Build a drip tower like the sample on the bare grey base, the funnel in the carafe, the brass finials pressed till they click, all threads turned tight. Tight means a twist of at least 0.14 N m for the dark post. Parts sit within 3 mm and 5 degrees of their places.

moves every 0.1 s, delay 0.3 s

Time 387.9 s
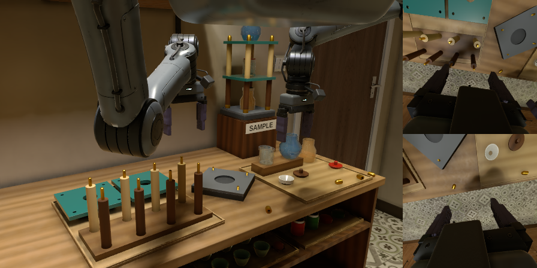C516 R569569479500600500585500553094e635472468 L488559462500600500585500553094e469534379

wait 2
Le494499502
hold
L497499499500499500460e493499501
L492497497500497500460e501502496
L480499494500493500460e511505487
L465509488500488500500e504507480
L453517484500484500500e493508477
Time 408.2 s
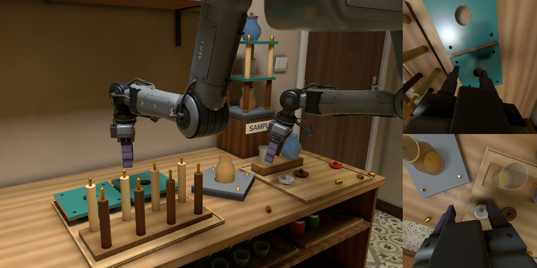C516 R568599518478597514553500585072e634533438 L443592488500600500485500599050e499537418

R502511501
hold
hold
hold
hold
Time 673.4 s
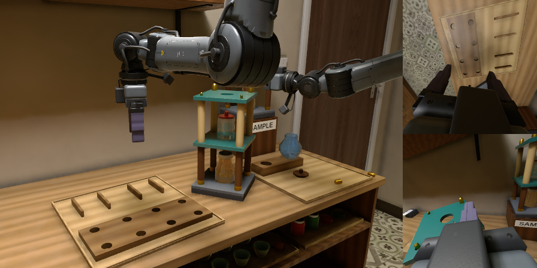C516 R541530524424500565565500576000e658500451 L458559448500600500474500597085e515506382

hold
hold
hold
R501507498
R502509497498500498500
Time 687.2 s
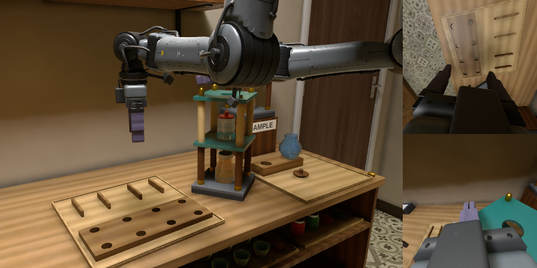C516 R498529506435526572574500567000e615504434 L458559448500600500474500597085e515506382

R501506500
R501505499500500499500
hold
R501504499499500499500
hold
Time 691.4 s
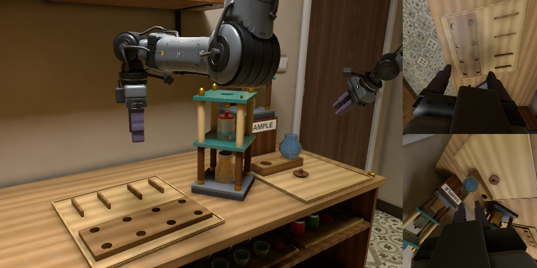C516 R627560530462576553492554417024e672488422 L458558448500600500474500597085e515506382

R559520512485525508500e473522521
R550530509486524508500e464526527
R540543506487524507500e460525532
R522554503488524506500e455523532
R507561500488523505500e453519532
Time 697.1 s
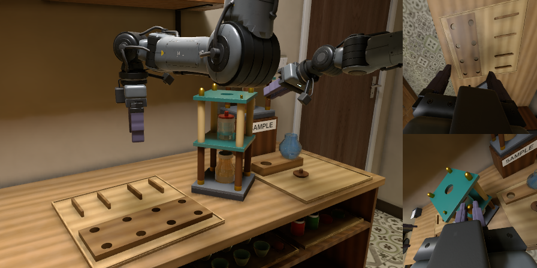C516 R546535498442547567582527551016e642490401 L458559448500600500474500597085e515506382

R482507494510494493500
R493512497505497497500
hold
R500501500
hold
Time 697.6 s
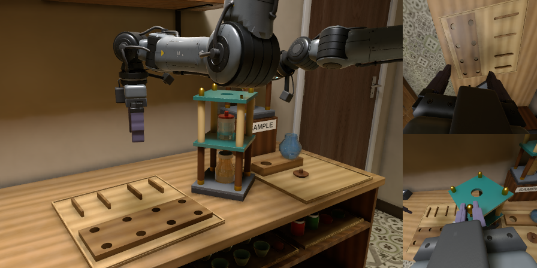C516 R531531493439540569575499567016e638494406 L459559448500600500474500597085e515506382

R500501500
R499502500
R499504501
R499506501
R500506500
R500506500
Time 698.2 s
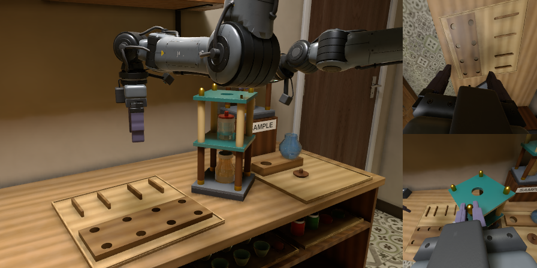C516 R530532493439541568575499567016e637495407 L458559448500600500474500597085e515506382

R500506500
R500505500
R501503500
R500502500
hold
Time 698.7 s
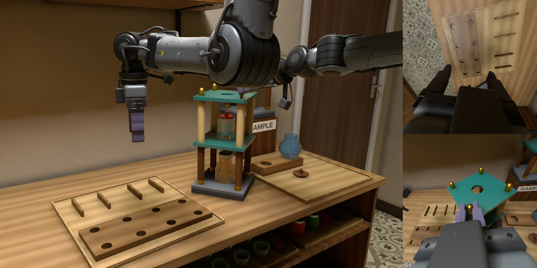C516 R530535493439541568574499567016e637495408 L458559448500600500474500597085e515506382

hold
hold
R501503501
R501506501
R501505500
hold
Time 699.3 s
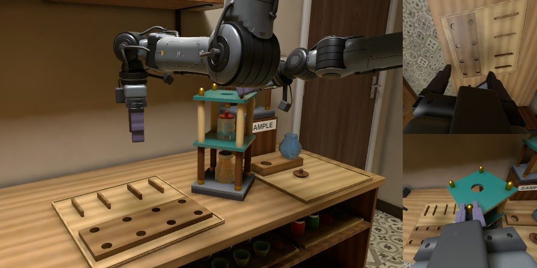C516 R530536493439541568574499567016e637495408 L458559448500600500474500597085e515506382

hold
hold
R500501499
R500501500499500499511
R500500500
hold
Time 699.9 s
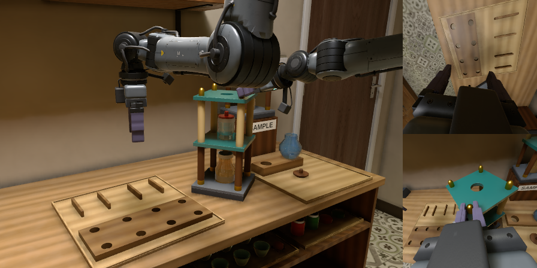C516 R530537493439540568575499567016e637495408 L458559448500600500474500597085e515506382

hold
hold
hold
hold
R500494500501500501500
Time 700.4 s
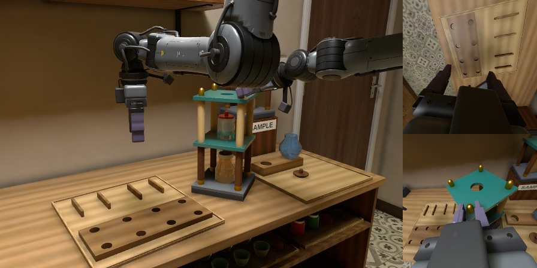C516 R530537493439541568575499567027e637495408 L458559448500600500474500597085e515506382

R500489500503500502500
R499487501506500505500
R498486502509500509500
R497489503510499509500
R497494504507499507500
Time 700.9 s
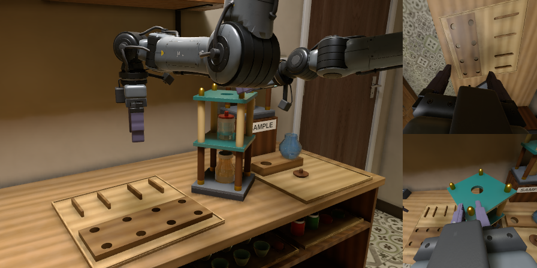C516 R530533493438535570575499567027e638495408 L458559448500600500474500597085e515506382

R498497503503500503500
R499499500501500501500
hold
R500501500500500500473
hold
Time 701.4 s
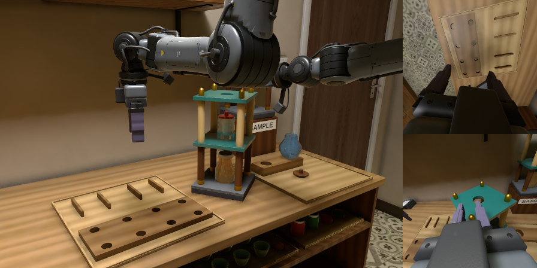C516 R529529494435521573574499567027e640496411 L458559448500600500474500597085e515506382

hold
hold
hold
hold
hold
hold
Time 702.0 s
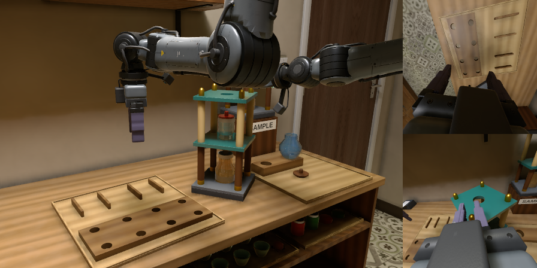C516 R529530494435521573574499567007e640496411 L458559448500600500474500597085e515506382

hold
R500503500
R500505500
R501506500
R501505500500500499500
hold
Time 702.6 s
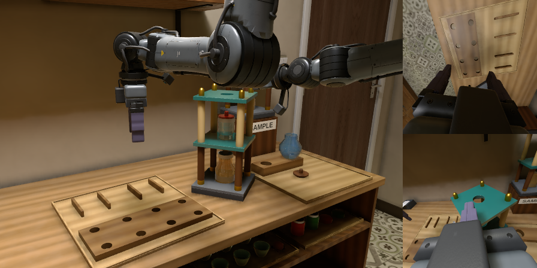C516 R529531494435521573574499567000e640496411 L458559448500600500474500597085e515506382

hold
R503507499498500499500
R504509498498500498500
R505513497497500497500
R505516496497500496500
hold
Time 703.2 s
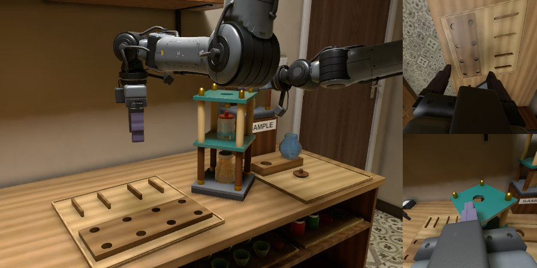C516 R529531494434521573574500567000e640496411 L458558448500600500474500597085e515506382

hold
R503509498498500498500
R501504500499500499500
R500503500
hold
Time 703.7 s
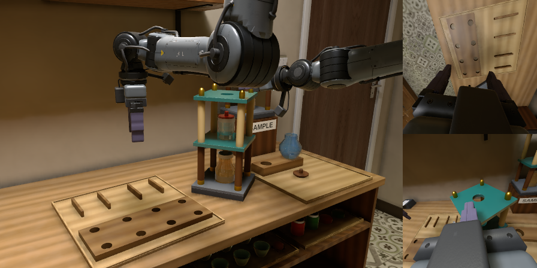C516 R529531494434521573574499567000e641496411 L458559448500600500474500597085e515506382

hold
hold
R502494500499501499540
R504486503499501499540
R515487518497502498540
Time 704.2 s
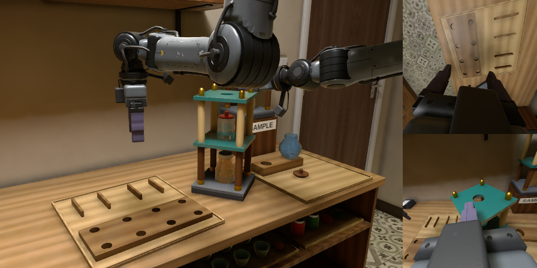C516 R529531494435521573574499567000e640497411 L458558448500600500474500597085e515506382

R528495534494504498540
R535500543493506497540
R537502545492507497540
R539503546491507497534
R540504546491508496500
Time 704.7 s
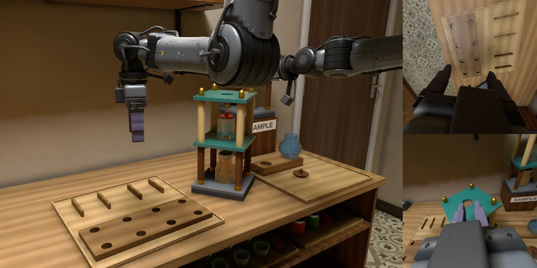C516 R540527507440529575578502562038e644497413 L459559448500600500474500597085e515506382

R539504546491509496500
R538504546491509497500
R539504546491509496500
R540504546491509496500
R539506545491510496500
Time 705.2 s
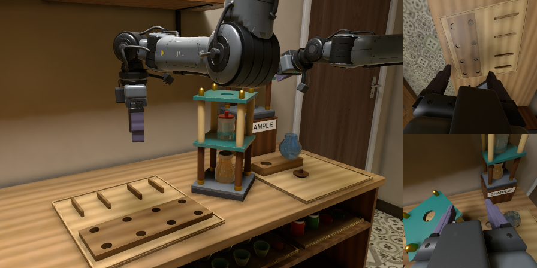C516 R562529532454546576587506549072e647500424 L458558448500600500474500597085e515506382

R538510544491510496500
R535520540491510496500
R532532535492510496500
R523545524492510496500
R514554513493510496500
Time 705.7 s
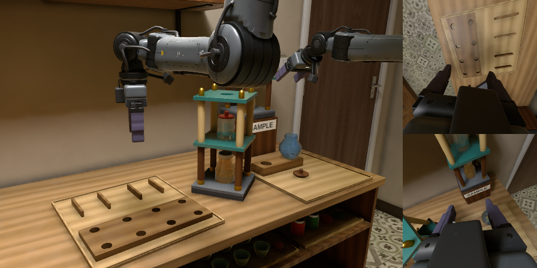C516 R585537559474563573596506529072e647504439 L459559448500600500474500597085e515506382

R507559505493509496500
R504560500494509496500
R502557499495508497500
R501552498495507497500
R501540498497505498500
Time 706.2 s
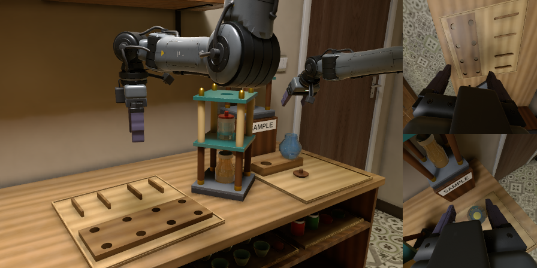C516 R591565564490573568599503512072e638506449 L458559448500600500474500597085e515506382

R500526499498503499500
R501513499
hold
hold
R500500500
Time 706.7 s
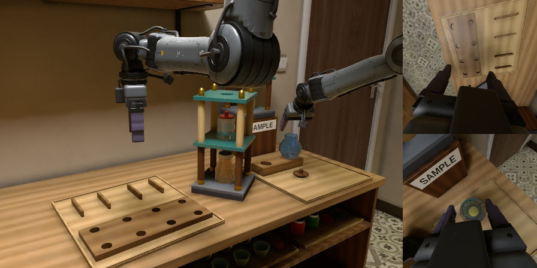C516 R592584564497577564600500504072e630506454 L458559448500600500474500597085e515506382

R500501501
R500508502
R500515503
R499516502
R500513500
R500508499
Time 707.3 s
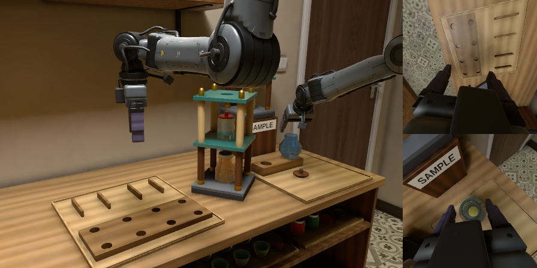C516 R592587564497577564600500504072e629506456 L458559448500600500474500597085e515506382

hold
hold
R500500500500500499472
hold
R500500500500500500500
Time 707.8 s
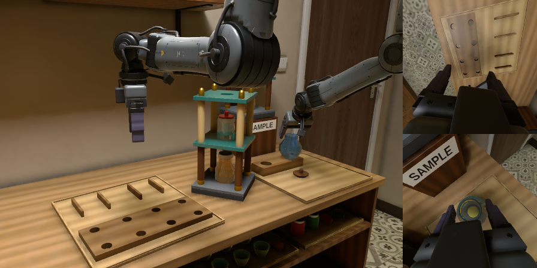C516 R592591564497577564600500504072e628506458 L458559448500600500474500597085e515506382

hold
hold
hold
hold
hold
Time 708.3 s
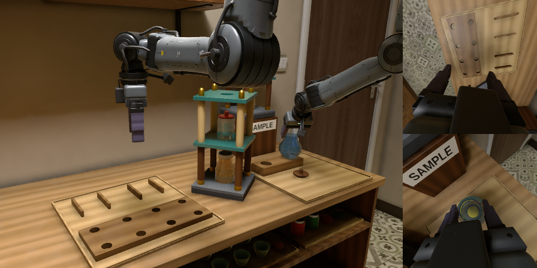C516 R592591564498577564600500504051e627506458 L458559448500600500474500597085e515506382

R500494500500500500490
R500486500
R500476501
R500467501
R499454501500497500500
R499443501501494500500
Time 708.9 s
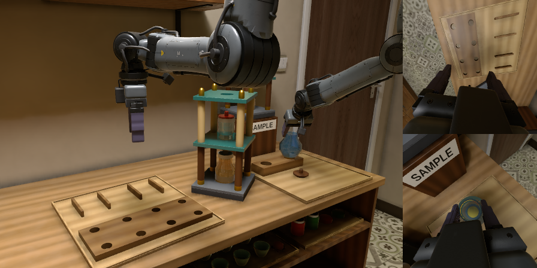C516 R592587564498577564600500504051e629506456 L458559448500600500474500597085e515506382

R500438502501493500500
R499437501500493500500
R498437501500492500500
R498437501501491500500
R498438500501491500500
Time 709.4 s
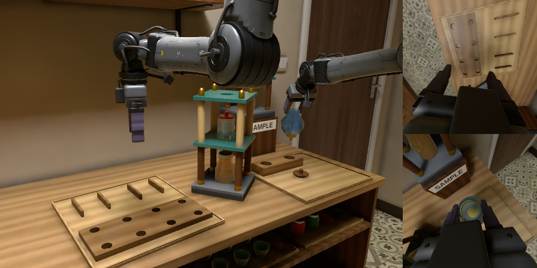C516 R592558564492577563599500512051e638506450 L459559448500600500474500597085e515506382

R497438500501491500500
R492439496501491500500
R484442491500491500500
R472452482500490500500
R461463474500490501500
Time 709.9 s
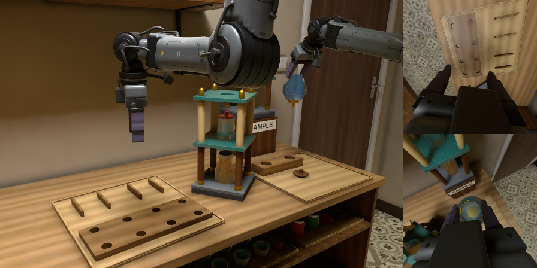C516 R590524564482577562596499529051e632506449 L458559448500600500474500597085e515506382

R453477467500490500500
R449488465501490500500
R449494464501490500500
R447496463500490501500
R447497462499491501500
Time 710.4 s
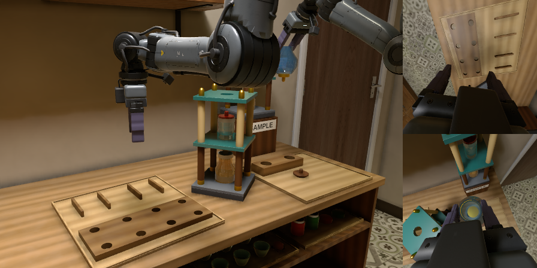C516 R568503548470577557588499547051e634506455 L458559448500600500474500597085e515506382

R447497462500491500500
R448497463500491500500
R448497463500492500500
R449500463500492501500
R455505469500493500500
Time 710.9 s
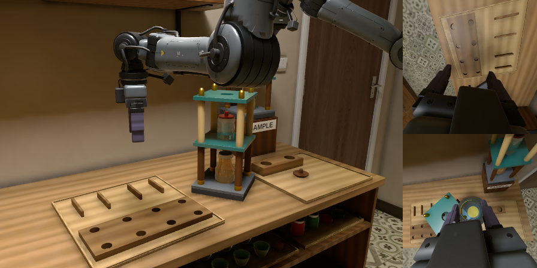C516 R542502530462577552580499560051e637502474 L458559448500600500474500597085e515506382

R470513479499495500500
R486518490
R496513497500499500500
R499504500
hold
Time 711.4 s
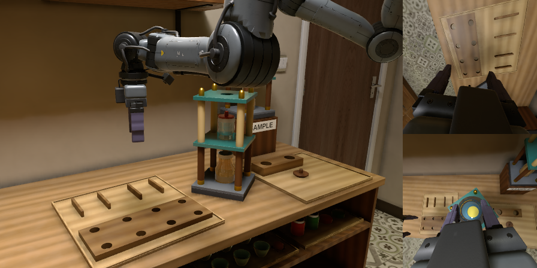C516 R521505514456577547573499569051e628499484 L458558448500600500474500597085e515506382

hold
R500502501500500501500
R499504502
R500505501
R500505500
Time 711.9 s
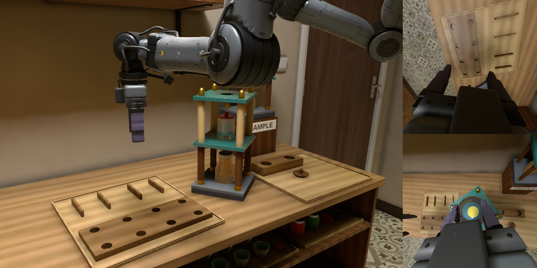C516 R520507514456577547572499569051e629498485 L458559448500600500474500597085e515506382

R500506500
R500506500
R500508500
R500511500
R500511500
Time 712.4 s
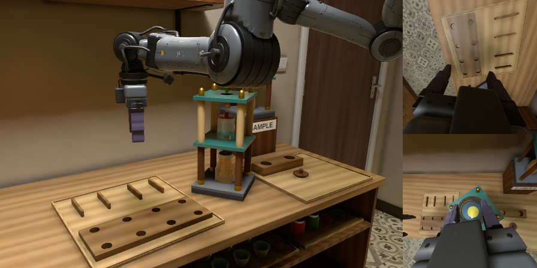C516 R520511514455576547572500569051e630498486 L458559448500600500474500597085e515506382

R500510500
R500506500
R501502500
hold
hold
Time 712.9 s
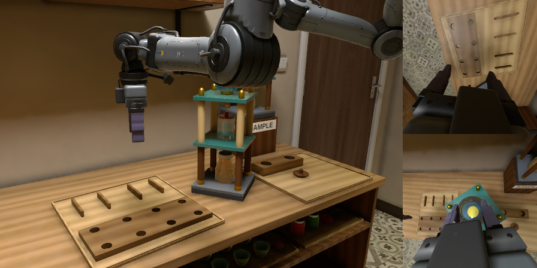C516 R520516514455576547572500569051e632497488 L458559448500600500474500597085e515506382

R500503500
R500507500
hold
R500501500
R500501500
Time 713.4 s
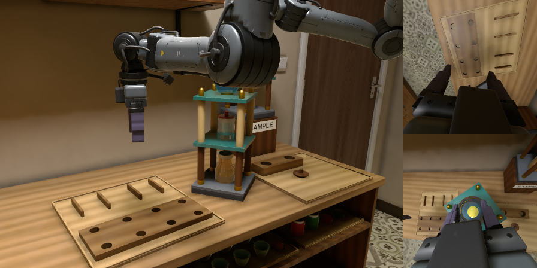C516 R520518514455576547572500569051e633496488 L458559448500600500474500597085e515506382

hold
R500501500500500500521
hold
hold
hold
